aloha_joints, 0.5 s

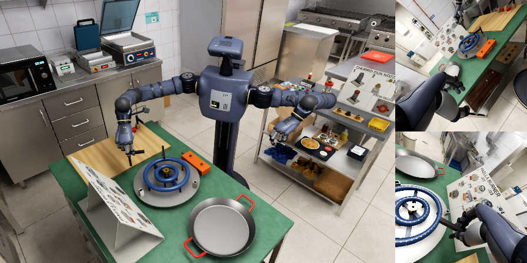R joints 79 50 -60 84 81 -74 2, 635 -263 1059, -1 2 -100, 87 49 0, 5, tips 14 36 125, 24 56 125, 6 57 126, -10 43 56, -22 42 51. L joints 86 106 -61 128 119 -74 -20, 334 357 1099, 0 0 -100, -71 71 0, 36, tips 14 -21 124, 24 -72 125, 7 -72 125, -10 -40 65, -21 -39 59. Torso joints 676. Base. Camera 1340 340 1819, -75 -30 -59, -38 93 2
[1.501, 1.848, -1.073, 2.229, 2.077, -1.285, -0.349, 0.37, 0.014, -0.021, 0.124, 0.024, -0.072, 0.125, 0.007, -0.072, 0.125, -0.010, -0.040, 0.065, -0.021, -0.039, 0.059, 1.385, 0.866, -1.041, 1.475, 1.405, -1.294, 0.042, 0.05, 0.014, 0.036, 0.125, 0.024, 0.056, 0.125, 0.006, 0.057, 0.126, -0.010, 0.043, 0.056, -0.022, 0.042, 0.051, 0.676, 0.000, 0.000, 0.000]

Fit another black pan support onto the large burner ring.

[1.501, 1.850, -1.074, 2.229, 2.079, -1.285, -0.351, 0.37, 0.014, -0.021, 0.124, 0.024, -0.072, 0.125, 0.007, -0.072, 0.125, -0.010, -0.040, 0.065, -0.021, -0.040, 0.059, 1.437, 0.494, -1.013, 0.908, 1.600, -1.370, -0.655, 0.00, 0.017, 0.051, 0.120, 0.022, 0.046, 0.122, 0.006, 0.050, 0.122, -0.010, 0.043, 0.056, -0.022, 0.042, 0.051, 0.676, 0.000, 0.000, 0.000]
